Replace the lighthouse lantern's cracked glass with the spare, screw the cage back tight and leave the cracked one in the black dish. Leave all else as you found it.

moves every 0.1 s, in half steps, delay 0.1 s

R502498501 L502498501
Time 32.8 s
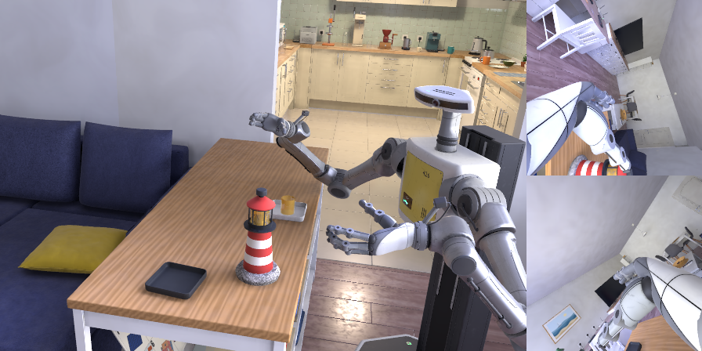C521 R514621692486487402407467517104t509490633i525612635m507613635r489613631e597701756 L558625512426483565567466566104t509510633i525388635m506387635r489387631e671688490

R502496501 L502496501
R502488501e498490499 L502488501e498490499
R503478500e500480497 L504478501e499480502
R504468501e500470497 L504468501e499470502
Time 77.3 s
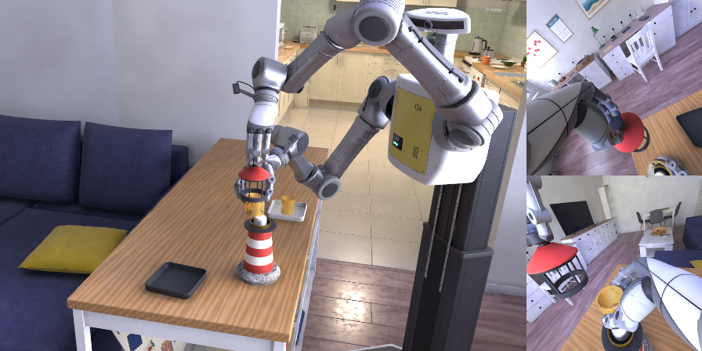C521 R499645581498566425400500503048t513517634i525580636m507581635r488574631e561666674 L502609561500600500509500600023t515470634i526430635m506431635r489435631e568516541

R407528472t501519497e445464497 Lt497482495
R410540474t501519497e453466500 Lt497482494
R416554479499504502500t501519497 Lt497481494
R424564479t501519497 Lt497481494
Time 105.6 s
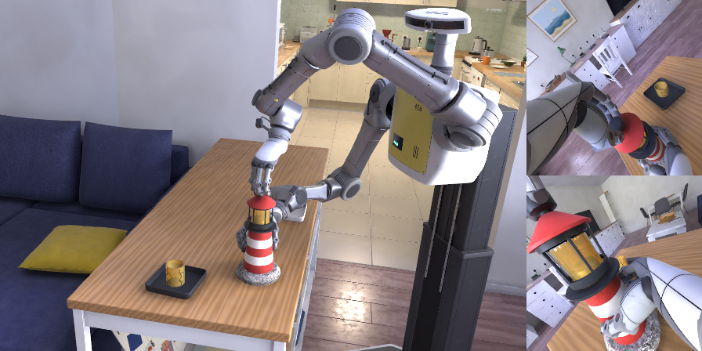C521 R508685583500547412400500500073t511504634i525592636m507595636r489595631e589676693 L508639582500600500562500578023t515471634i525431635m507431635r489435631e559526552

Rt499519499 L500500500502608501500t493481494e523478430
Rt499519499 L503500500502608501500t493481494m500505498
Rt499519499 L503500500502606501500t493481494i499509497
Rt499519499 L503500500500604500500t493481494e520496445
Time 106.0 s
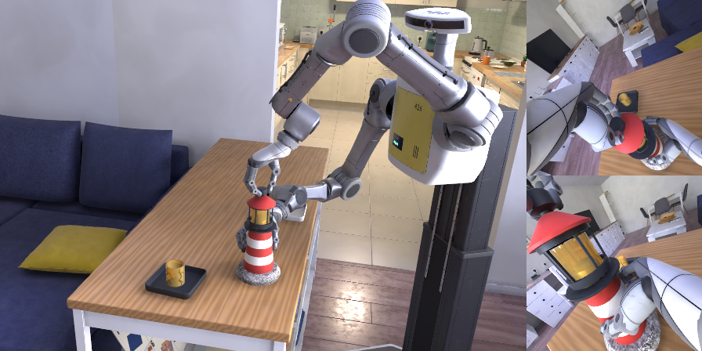C521 R508685583500547412400500500073t511504634i525592636m507595636r489595631e589676694 L508639583500600500600500507023t515471634i525431635m507432635r489435631e564523536

Rt499519500 L504502501501596498500t493481494e512474524
Rt499519500 L502500501502576501500t493482495i499510497e506458611
Rt499520499 L499498502503560502500t493483495e497476609
Rt499520499i500489499 L502498501501558498500t493481494
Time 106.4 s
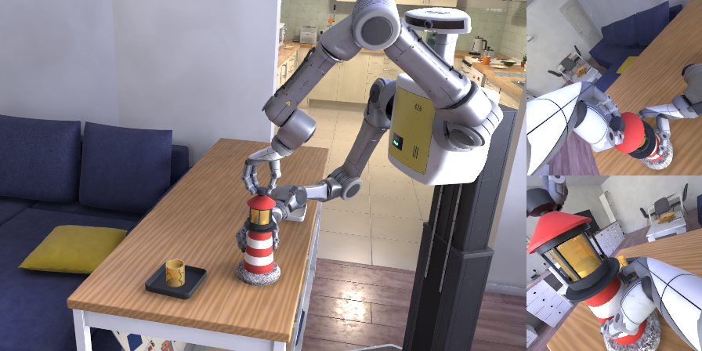C521 R508685583500547412400500500073t511504634i525592636m507595636r489594631e589676694 L508639583499600500583500444023t515471634i525431635m507431635r489435631e567516548

Rt499519499 L501498498500572500500t493481494e483520507
Rt499519499 L501498498500592500500t493481494e474536478
Rt499520499 L500498497500604500500t493480494i499510497m500506498r500502500
Rt499520500 L501498498500606500500t493481495
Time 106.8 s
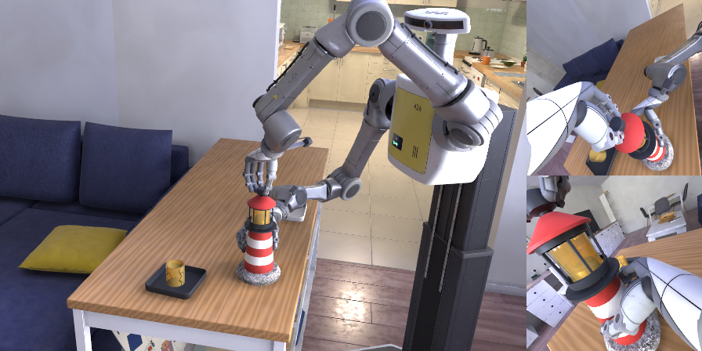C521 R508685583500547412400500500073t511504633i525592635m507594636r489594631e589676694 L508640583500600500536500407023t515470633i526431635m507431635r489435631e563522547

Rt499520500 L501498498500590500500t493481495i498511497m500507498r500501500e464550519
Rt499520500 L501500498498566499500t493481494
Rt499520499m500495499 L503500500500540500500t493482494i498512496m500508497
Rt499520499 L501500498500516500500t493482495
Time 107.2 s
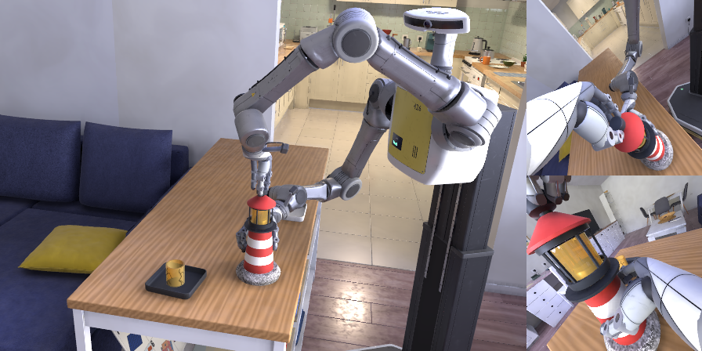C521 R508685583500547412400500500073t511504634i526592635m507594636r489594631e589676693 L508640583500600500475500403023t515470634i526430635m507431636r489436631e557529550

Rt499520499 Lt493482494
Rt499520500 Lt493482494
Rt499520500 Lt494484495i498511496m500507497
Rt499520500 Lt497493498i499505499m500503499
Rt499520500 Lt500500501i500499500m500500501
Rt499520500 Lt500501500m500499500r500499500
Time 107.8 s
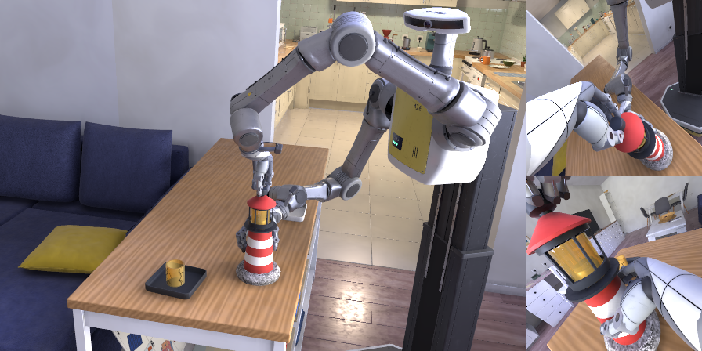C521 R508685583500547412400500500073t511504634i526592635m507595635r489594631e589675694 L508639583500600500472500404026t515471634i526428635m507429636r489436631e557530551

Rt499520500
Rt499520500 Lt500501500i500499500m500499500r500498500
Rt499520499 Lt500502500i500499500m500498500r500497500
Rt499520499 Lt499505500i500495500m500494500r500493500
Rt499520499 Lt499506500i499492500m500490499r500489500
Rt499520500 Li499494500m500494499r500489500
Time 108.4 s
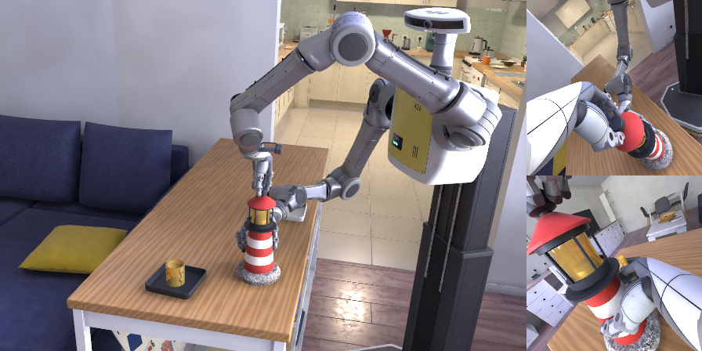C521 R508685583501547412400500500073t511504634i526592635m507594635r489594631e589675694 L508640582500600500472500404034t514475634i526425635m507424636r489430631e557530551

Rt499520500 Lr500492500
Rt499520500 Lm499501500
Rt499520499i499490499m500495500 Li500501500
Rt499520499 L503498500500484500500
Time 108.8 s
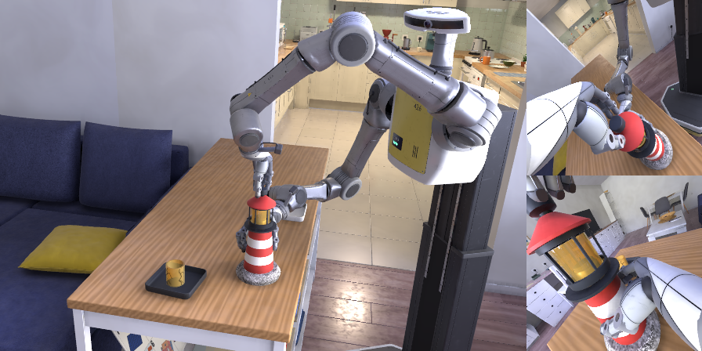C521 R508685583501547412400500500073t511504634i526592635m507594635r489594631e589675694 L508640582500600500472500404041t514478634i525420635m507420635r489420631e557530551

Rt499520499 L503498500500462500500
Rt499520500 L503498500499434502500
Rt499520500 L504496498500410503500
Rt499520500 L506496499502396501500
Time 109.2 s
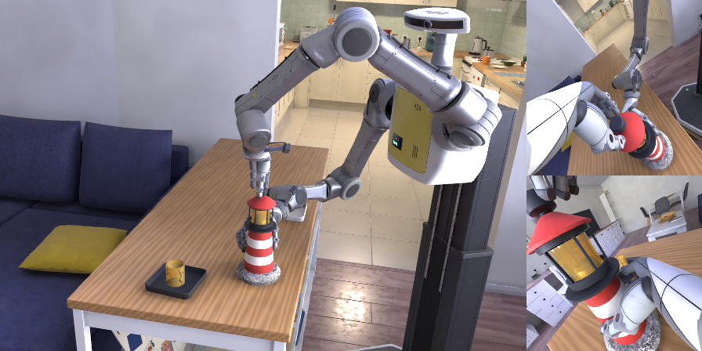C521 R508685583501547412400500500073t511504634i525592635m507595635r489594631e589675694 L507640583500600500509499400041t514478634i525421635m506421635r489420631e562523549

Rt499520500 L504496498500394500500
Rt499520500i499489500 L502498497500392500500
Rt499519499 L501498498500394503500
Rt499519499 L503498500499394502500e502510450
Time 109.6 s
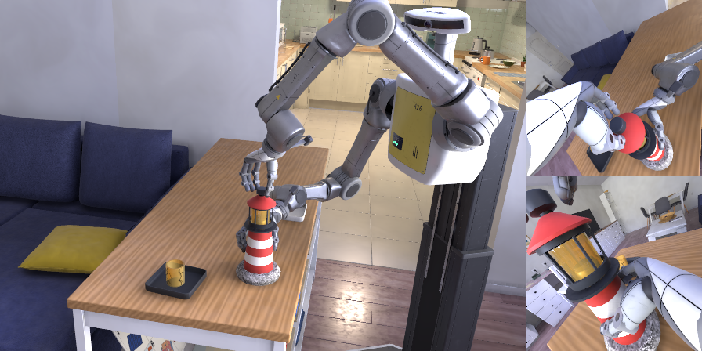C521 R508685583501547412400500499073t511504634i525592635m507595636r489594631e589675694 L507640583500600500578500437041t514478634i525421635m506421635r489420631e567517545

Rt499519499 L505498496500392500500e490522466
Rt499520499 L506498499500394500500
Rt499520499 L503498502499394502500
Rt499520499 L502498504497394500500
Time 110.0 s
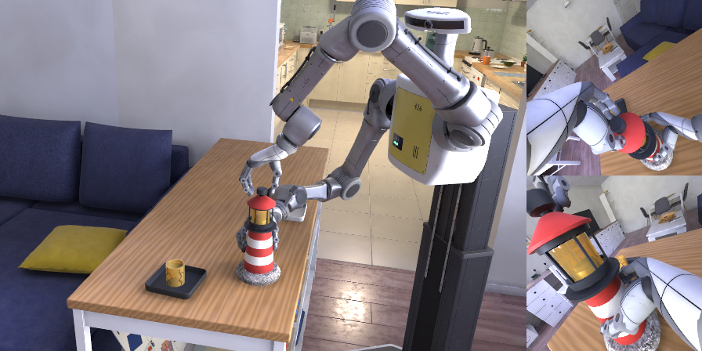C521 R508685583500547412400500500073t511504634i525592635m507595636r489594631e589676694 L508640582500600501599499513041t514478634i525421635m506421635r489420631e564520546

Rt499519499 L503500502497394500500
Rt499519499 L503500500498394499500
Rt499519499 L503500500500394500500e471542553
Rt499520500 L502500501500394500500
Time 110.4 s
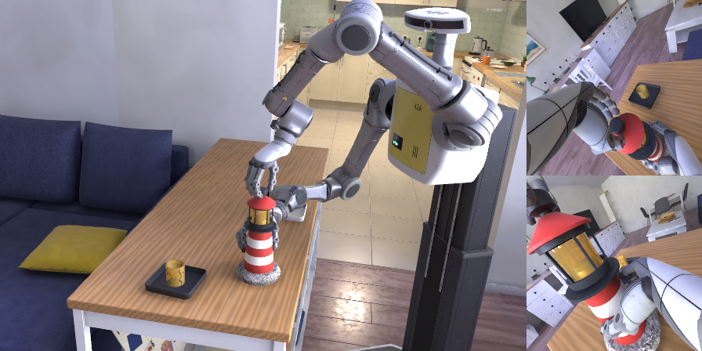C521 R508685583500547412400500500073t511504634i525592636m507595636r489594631e589676693 L508640582500600500560500580041t514478634i525421635m506421635r489420631e559526558

Rt499520500 L502498501498394499500
Rt499520500 L502500501500392500500e462572505
Rt499520499 L502500501500394500500
Rt499520499 L501500498500394500500e464584474
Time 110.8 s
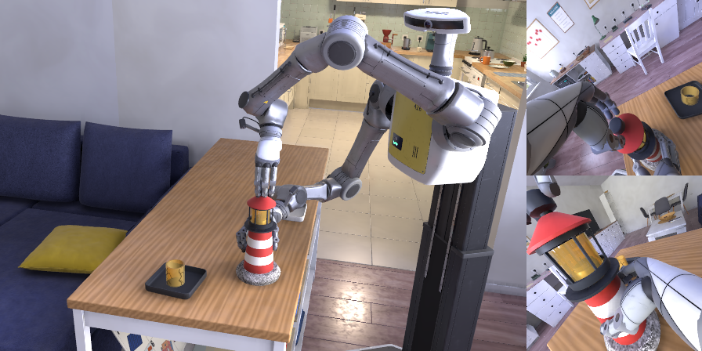C521 R508685583500547412400500500073t511504634i525592636m507595636r489594631e589676693 L508640583500600500483500599041t514478634i525421635m506421635r489420631e552539561

Rt499520499 L501500498500394500500
Rt499520499 L502502497501392498500
Rt499520499 L503502500502394501500
Rt499520499 L503500500502394501500
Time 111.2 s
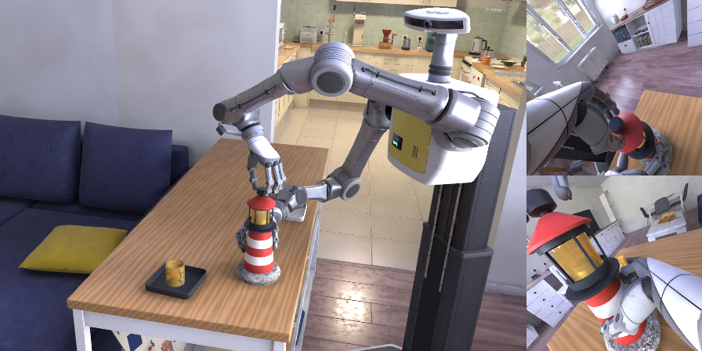C521 R508685583500547412400500500073t511504634i525592636m507595636r489594631e589676694 L508640583500600499418501557041t514478634i525421635m506421635r489420631e547552554

Rt499520499 L502500497502392501500
Rt499520499 L501500496502392501500e503522431
Rt499520500 L502500497503392500500
Rt499520500 L504498498503392500500
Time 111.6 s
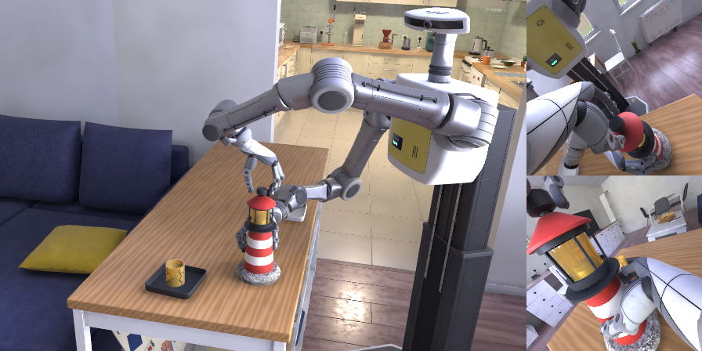C521 R508685583500547412400500500073t511504634i525592636m507595636r489594631e589675694 L508640583500600499402500481041t514478634i525421635m506421635r489420631e548556539

Rt499520500 L502498497503392502500e530482411
Rt499520499 L501498498503392502500
Rt499520499 L501498498503392502500
Rt499520499 L502498497502392501500
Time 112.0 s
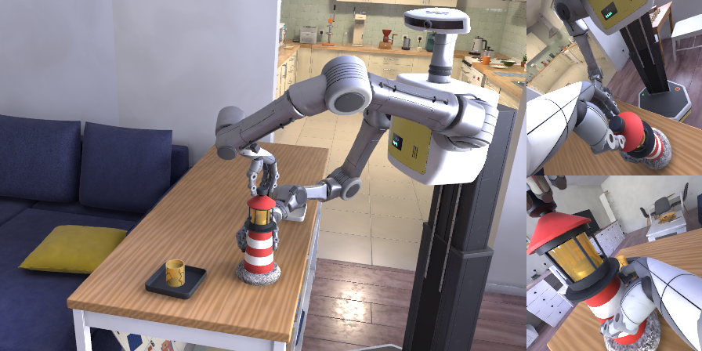C521 R508685583500547412400500500073t511504634i525592636m507595636r489594631e589676694 L508640583501600499445499416041t514478634i525421635m506421635r489420631e556550520

Rt499520499 L502496497502392501500
Rt499520499 L503496500502392504500
Rt499520499 L502498501502392504500
Rt499520500 L502498501502392504500
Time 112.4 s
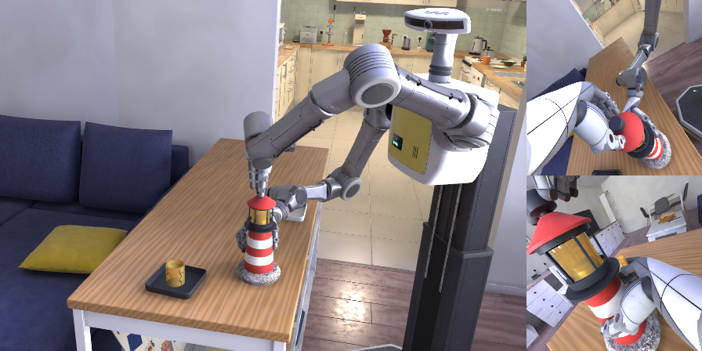C521 R508685583500547412400500500073t511504634i525592636m507595636r489594631e589676694 L508640583501600499523499403041t514478634i525421635m506421635r489420631e565540510

Rt499520500 L500496500500392503500
Rt499520500 L500496500500394503500e504442552
Rt499520499 L500498500498392503500e493456561
Rt499520499 L501498498498392503500e482484551
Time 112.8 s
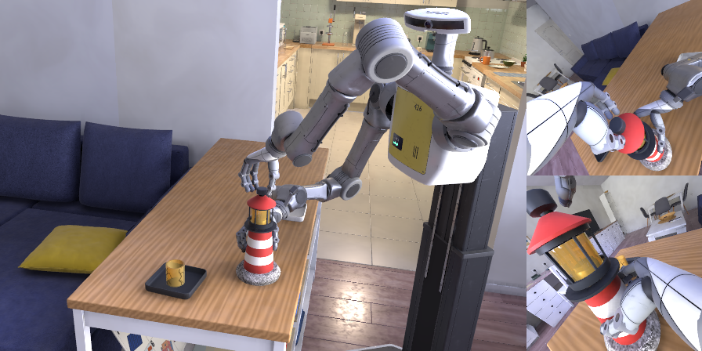C521 R508685583500547412400500500073t511504634i525592636m507595636r489594631e589676694 L507640583501600501586500449041t514478634i525421635m506421635r489420631e567528519

Rt499520499 L504500495496392502500e471510543
Rt499520499 L505500496497392500500
Rt499520499 L504500498496392499500
Rt499520499 L502498501494394501500e470490616
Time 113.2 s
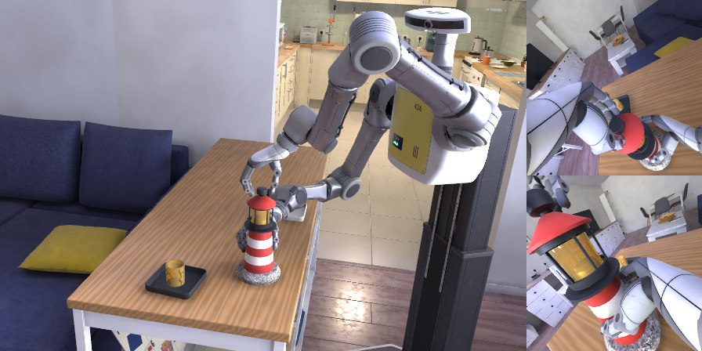C521 R508685583500547412400500500073t511504634i525592636m507595636r489594631e589675694 L508640582501600502596499527041t514478634i525421635m506421635r489420631e562528532

Rt499520499 L503498502494394501500
Rt499520500 L504498501496394499500
Rt499520500 L503498500496392499500e477522587
Rt499520499 L503498500496408499500e482518579
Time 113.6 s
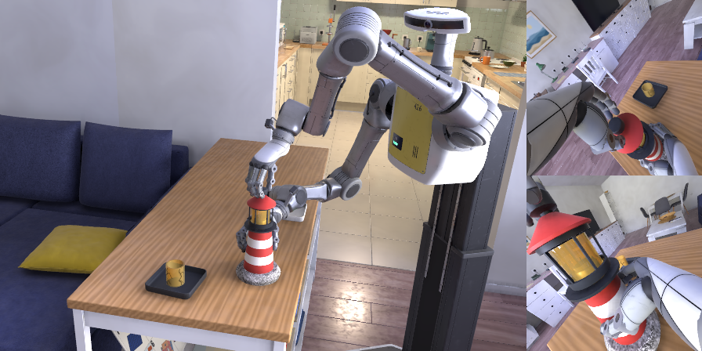C521 R508685583500547412400500500073t511504634i525592636m507595636r489594631e589676693 L508640582500600502548498588041t514478634i525421635m506421635r489420631e557530552

Rt500520499 L503496502496432499500
Rt500520499 L503496500498460499500
Rt500520499 L504498498498484499500
Rt500520499
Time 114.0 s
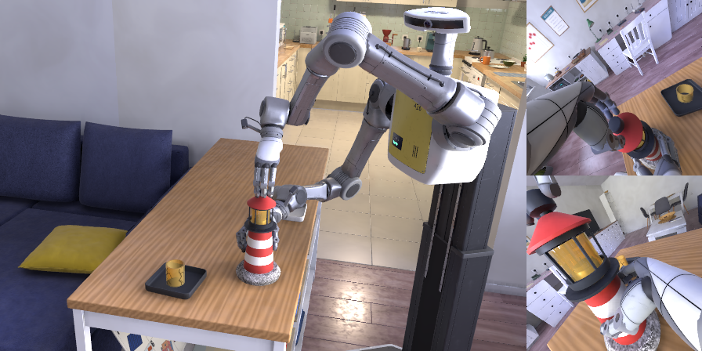C521 R508685583500547412400500500073t511504634i525592636m507595636r489594631e589675693 L508640583500600501506499600041t514478634i525421635m506421635r489420631e555532559

Rt500520500
Rt500520500
Rt500520500
Rt500526499i499486499m499493500r500496500 Lt500498500i500502500m500502500r500503500
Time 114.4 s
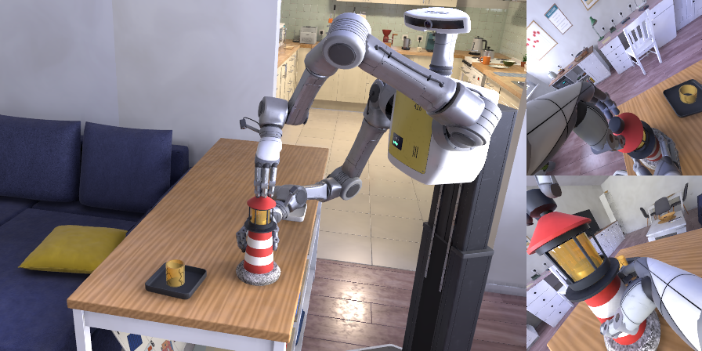C521 R508685583500547412400500500073t511504634i525592636m507595636r489594631e589675694 L508640583500600500506500600041t514478634i525421635m506421635r489420631e555532559

Rt501536496i498481498m499490499r500495500 L504498498t501495500i500505500m500504500r500505500
Rt501536496i498480498 L506498499i500505500m500504500r500505500
Rt501536496m500489499 Lt501496500i500505500m500504500r500505500
Rt501536496 L504498498t501497500i500505500m500504500r500505500
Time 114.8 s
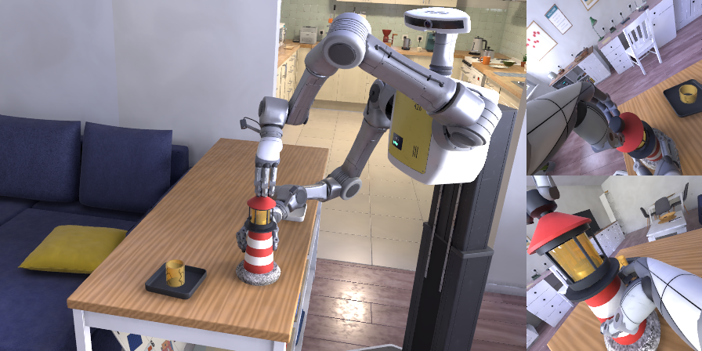C521 R508685583500547412400500500072t511505634i525592636m507594636r489594631e589675694 L508640583500600500506500600031t515473634i525427635m506425635r489426631e555532559

Rt501536496r501494499 Lt500497500i500505500m500504500r500505500
Rt501536496 Lt501497500i499500500m500504500r500505500
Rt501537496 Lt500501500m500504500r500505500
Rt501537496m500490499 Lm500501500r500505500
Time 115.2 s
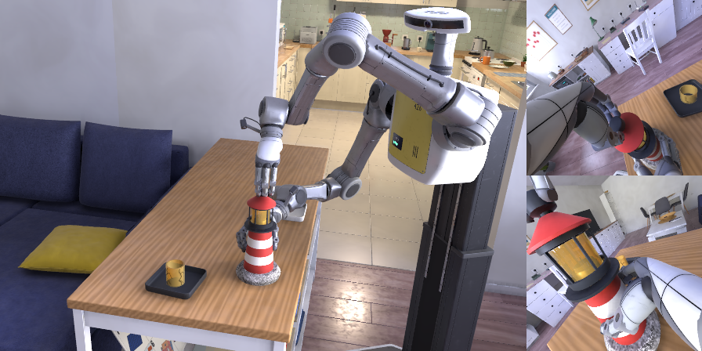C521 R508685583500547412400500500072t511504634i525591636m507594636r489594631e589675694 L508640583500600500506500600027t515472634i525428636m506429635r489432632e556532559

Rt501537496 Lt501491498i500508498m500501499r500502500
Rt501537496 Lt502479495i499513497m500505498
Rt501537496r500494500 Lt502481495
Rt501537496 L503498500500506500500t502479494i498513496m500506498
